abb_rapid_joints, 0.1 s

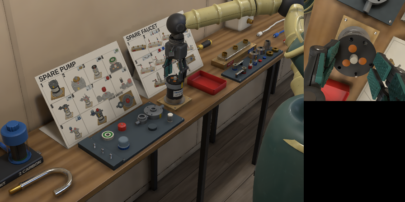R joints 145 53 44 110 -62 -82 -39, 660 -325 1005, 0 0 -100, 99 -14 0, 60. Torso joints 484. Camera 28 1120 1910, 38 -74 -55, -89 -46 0
MoveAbsJ [144.8,53.2,43.5,110.5,-61.8,-81.6,-39.5], vmax, fine, tool0;
g_MoveTo 59.9;
Set_torso [483.9];

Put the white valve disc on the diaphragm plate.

MoveAbsJ [143.9,50.6,45.7,109.0,-60.1,-82.1,-38.4], vmax, fine, tool0;
Set_torso [485.2];
